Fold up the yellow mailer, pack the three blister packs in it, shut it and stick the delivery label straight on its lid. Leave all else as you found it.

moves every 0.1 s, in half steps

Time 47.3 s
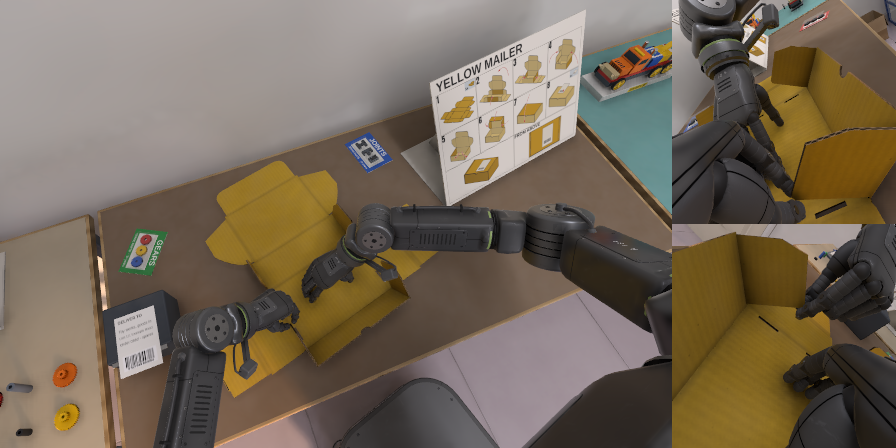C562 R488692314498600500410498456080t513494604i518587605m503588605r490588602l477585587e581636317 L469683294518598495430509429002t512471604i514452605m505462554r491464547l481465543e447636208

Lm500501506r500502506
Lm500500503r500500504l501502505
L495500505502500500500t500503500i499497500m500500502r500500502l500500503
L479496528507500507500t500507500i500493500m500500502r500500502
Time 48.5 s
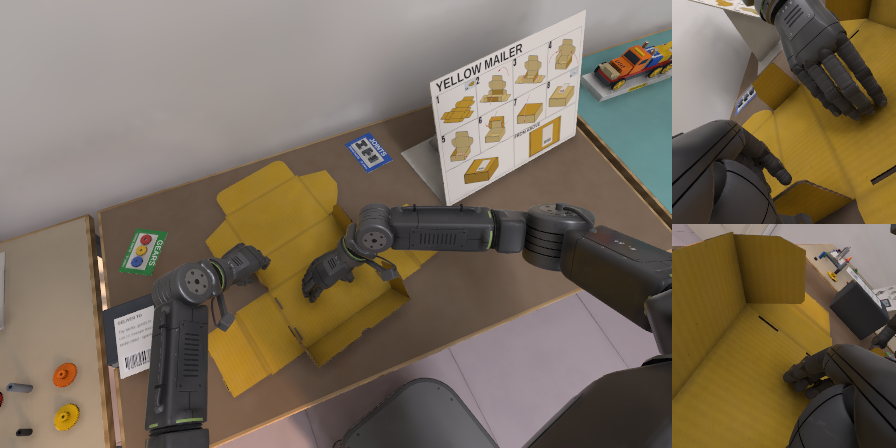C562 R488692314498600500410498456080t513494604i518587605m504588605r490588602l477585587e581636317 L449680320497599516431509429016t513481604i513441605m506464562r491466555l482467549e448632226

Rt500501500
hold
hold
Rm497504501
hold
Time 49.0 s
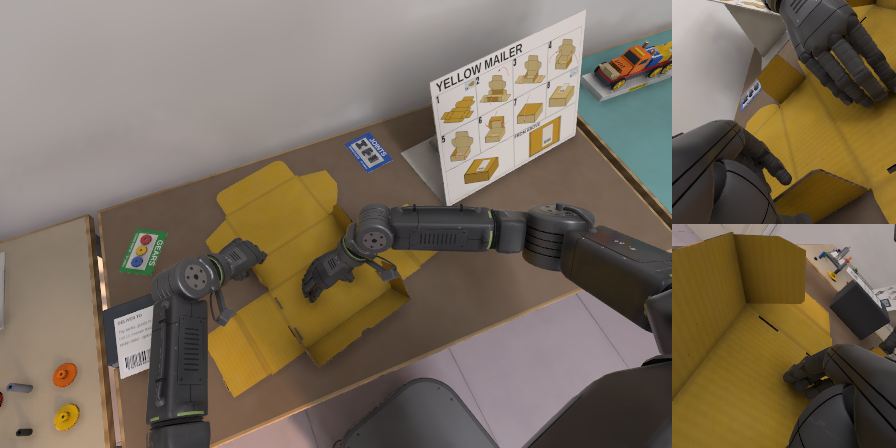C562 R488692314498600500410498456081t513494604i518587605m503588605r490588602l477585587e581636317 L448680321495598517431509428016t513481604i513441605m506463562r491466555l482467549e449632228

hold
L498502500
hold
L498502502
Rt501502501m497504500
hold
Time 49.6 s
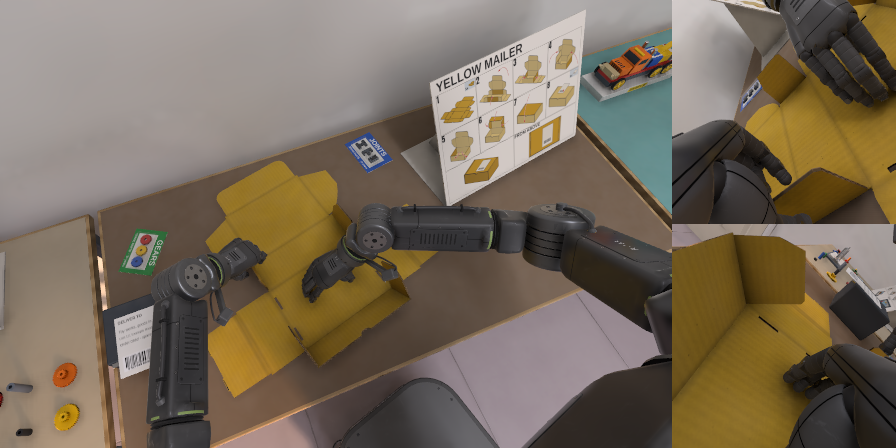C562 R488692314498600499410498456081t513494603i518587605m503588606r490588602l477585587e581636317 L448680322495598517431509428016t513481604i513441605m506463562r491466555l482467549e449632228

hold
hold
Rt501501500
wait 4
Rm498504501
hold
hold
hold
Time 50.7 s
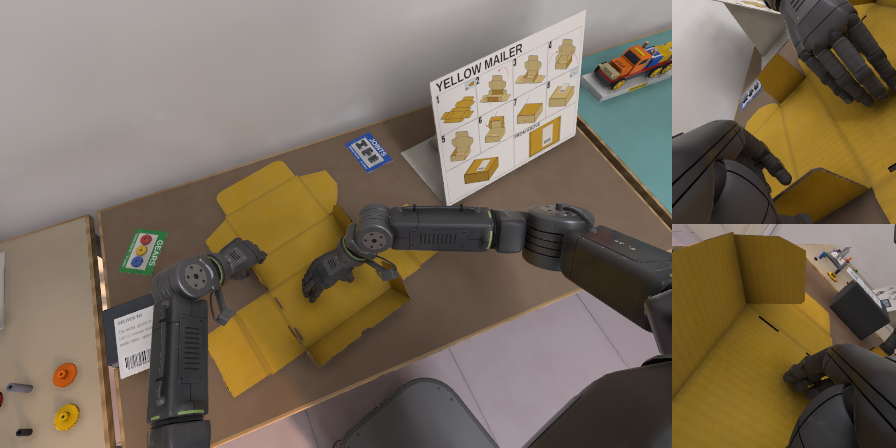C562 R488692314498600500410498456080t513494604i518587605m503588605r490588602l477585587e581636317 L448680322495598517431509428016t513481604i513441605m506463562r491466555l482467549e449632228

hold
hold
hold
hold
Rt500501500
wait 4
Lt500497500i500503500l501501501
Lt500495500i500505500
Rm497503500 L498500498
Lt500496500i500505500
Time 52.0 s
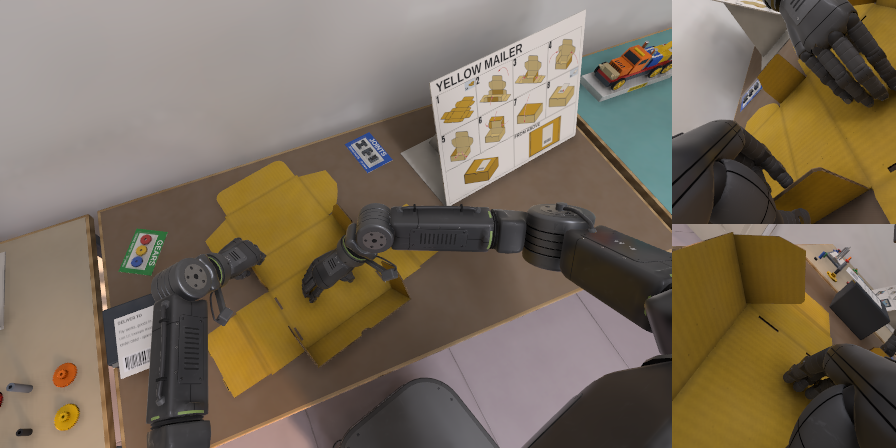C562 R488692314498600500410498456081t513494604i518587605m503588605r490588602l477585587e581636317 L448680322495598517431509428010t513477604i513445605m506463562r491466555l482468550e449632228

Lt500497499i500504499
Lt501487496i502514496m500500498r500500499l500499498
Lt500499500i500502500m499500500r500500501l500499500
Lt501491498i502510497m500500499r500500499l500500499
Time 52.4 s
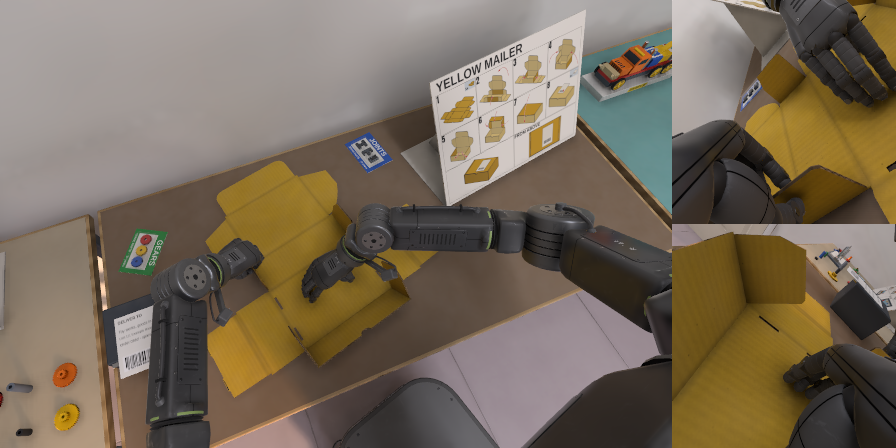C562 R488692314498600500410498456081t513494603i518587605m503588605r490588602l477585587e581636317 L448680322495598517431509428000t513470603i514453604m505463562r492466555l482467550e449632228

Rm498504501 Lt501489496i502511495m500500497r500500498l500500498
Rt501501500 Lt503476488i505523487m500500497
Lt503476488i504522487r500500498l501500498
L500500500i504521488m500500497r500500498l501499498
L502498496502500500500r500500498
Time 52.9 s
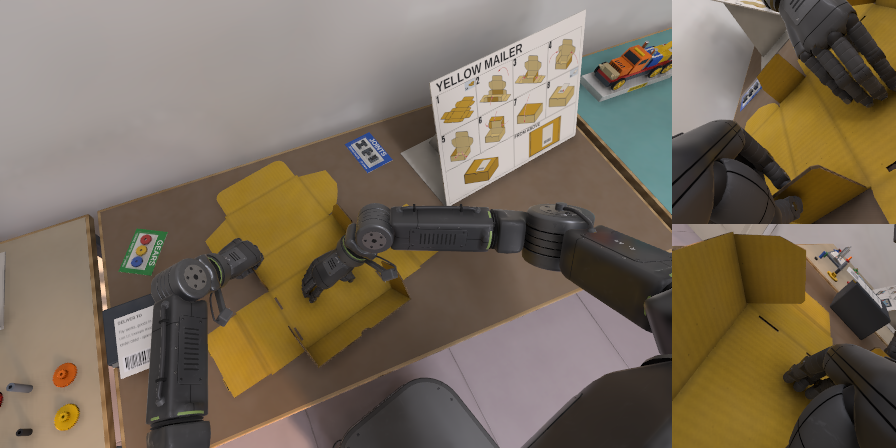C562 R488692314498600500410498456081t513494603i518587605m503588605r490588602l477585587e581636317 L448681322495598517431509428000t513467602i515457602m505463558r492466552l482467547e449632228

L510490485505500505500t504476488i505522488r500500498l500500498
L519482472509500509500i505523487m500500497r500500498l500500498
L529478461513498514500t504476487r500500498
L533482458513498514500
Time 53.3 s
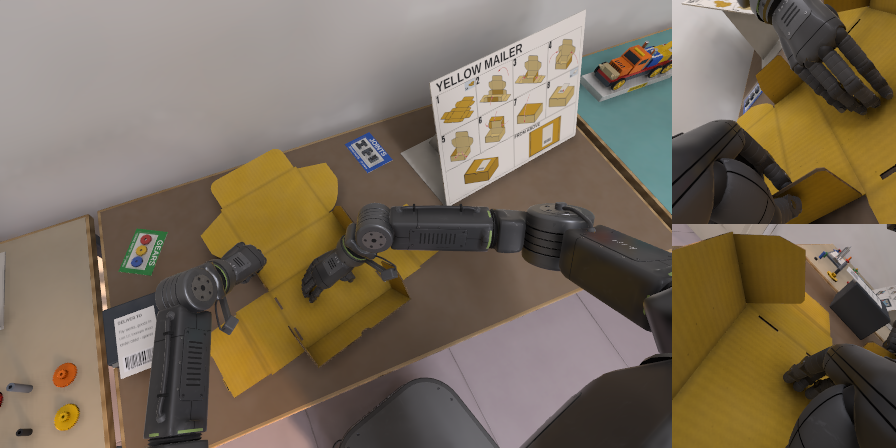C562 R488692314498600499410498456081t513494603i518587605m504588605r490588602l477585587e581636317 L450678318490597522431509429000t512466602i514457604m505463555r492466550l482466545e447634221

L536488454513498512500t505476487i505524485m500499498r500499498l500499498
R502514498 L536494452513500512500t506475487i506525484
Rm497504501 L536504452513500512500
L536510454513498512500
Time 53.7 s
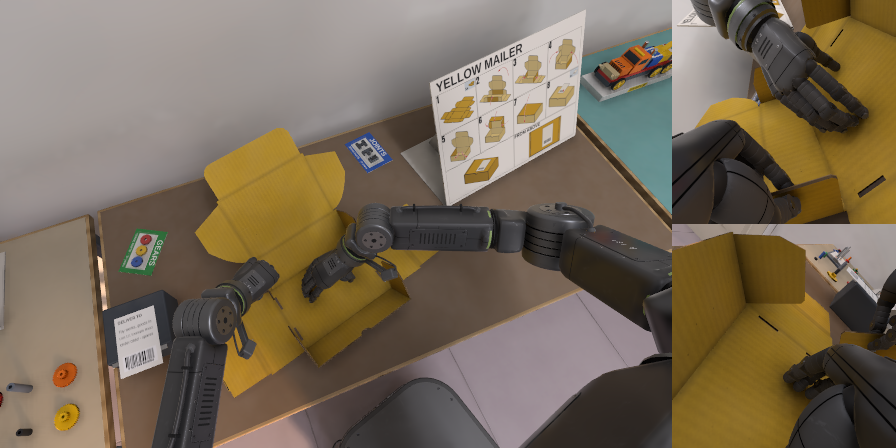C562 R488692314498600499410498456081t513494603i518587605m504588605r490588602l477585587e581636317 L456677311481594530431509429000t511466602i514457604m505462553r492465548l482465543e447636209

Rt500502500 L535518456513498512500r500499499
L533526458511498513500
L531532461511500511500
L526534465509500509500
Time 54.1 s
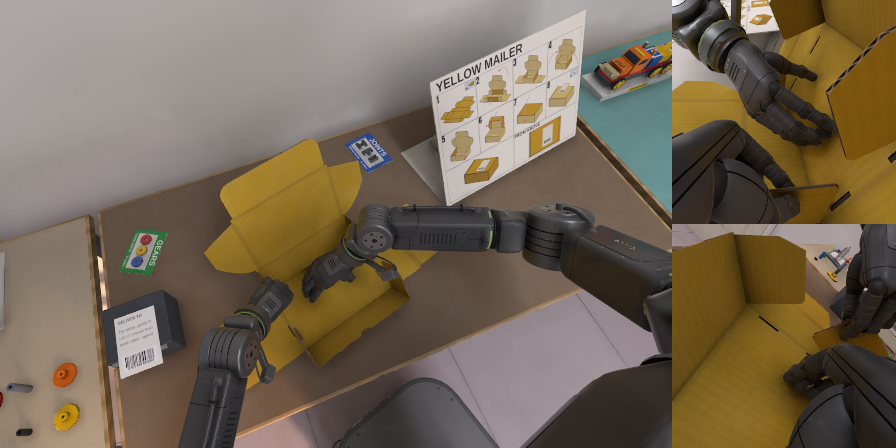C562 R488692314498600500410498456081t513494603i518587605m503588605r490588602l477585587e581636317 L461681304474589537431509428000t511465602i514457604m505462553r492464547l482465543e449639199

L517526476
L510514487502500502500
hold
hold
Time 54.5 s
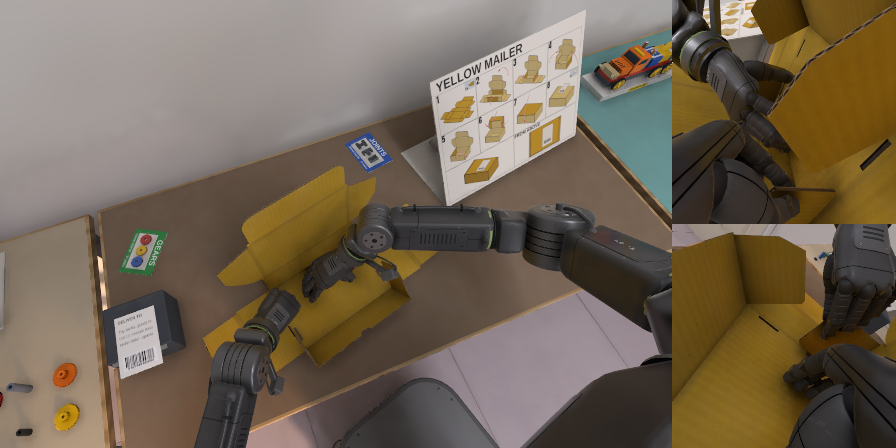C562 R488692314498600499410498456081t513494603i518587605m503588605r490588602l477585587e581636317 L463684302471587539431509429000t510465602i514457604m505462553r492464547l482465543e451640196

Lt509475487
hold
hold
Rm498503501
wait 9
Lt510475486
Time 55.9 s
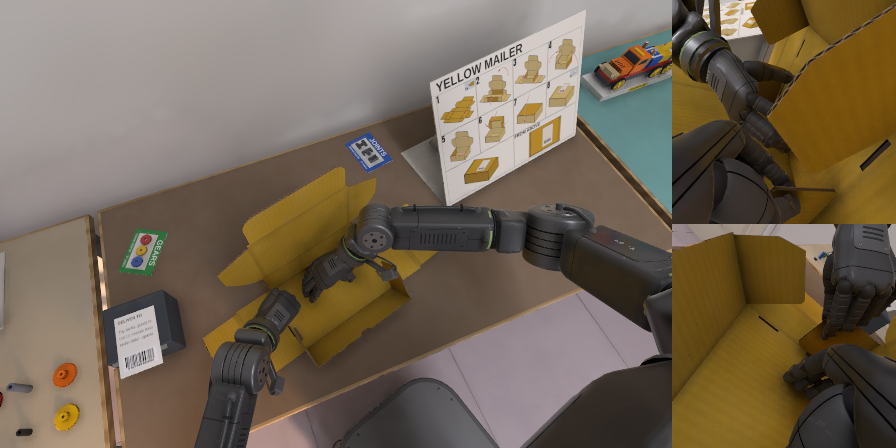C562 R488692314498600499410498456081t513494603i518587605m503588605r490588602l477585587e581636317 L463684302471587539431509429000t511465603i514457604m505462553r492464547l482465543e451640196

hold
hold
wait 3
R500476500
R502436500500502496500
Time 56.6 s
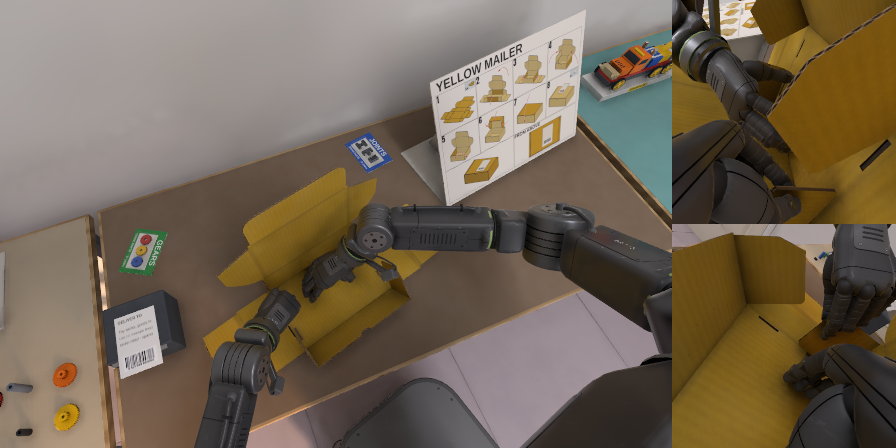C562 R489691314499600499410498456081t513495603i518587605m502589606r490588602l477585587e581636317 L463684302472587539431509429000t512466603i514457604m505462553r492464547l482465543e451640196

R505402505500502504500t500498501m500501500
R519392508497502512500t500496501m501498499
R536400518493502523500m502497499
R553410526492500531500t500498500
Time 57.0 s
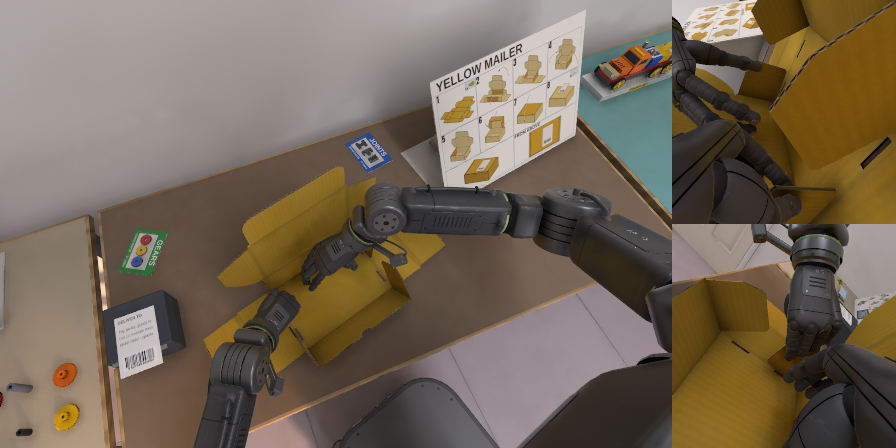C562 R490674316492600498410492457081t513491604i518587605m503589605r490588602l477585587e588631321 L463684301472588539431510429000t512466603i514457604m505462553r492464547l482465543e451640196

R568424536490500535500
R580438543490500537500
R587456550490502537500
R587470550492502537500
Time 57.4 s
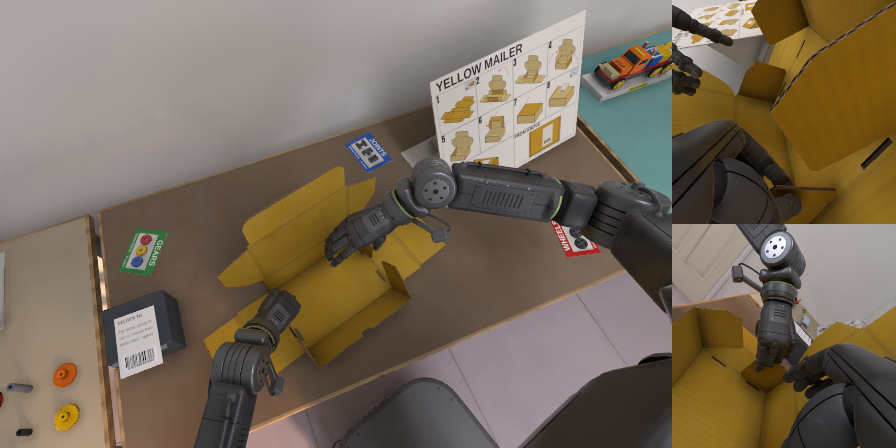C562 R503662323471595493414470459081t513491604i518587605m503588605r490588602l477585587e606628321 L463684301472588539431509429000t512466603i514457604m505462553r492464547l482465543e451640196

R564484536495502526500
hold
R509498505
hold
